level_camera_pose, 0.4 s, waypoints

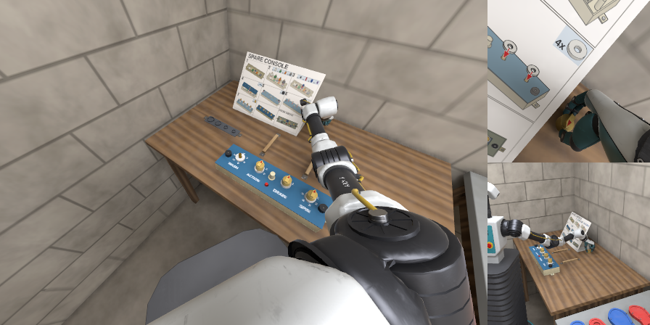R 391 596 664, 0 100 0, 58 0 82, 26, tips 15 26 124, 24 67 125, 6 67 125, -10 40 63, -21 39 57. Base. Head -25 52. Camera 618, 1 81 59, 100 -1 0
R598649416500600500558500582026t500500500i500500500m500500500r500500500l500500500 B500500500 E500500

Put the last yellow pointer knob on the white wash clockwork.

R598643416500600500558500582011t502520494i498489497m499490497r500500495l500501496 E501500
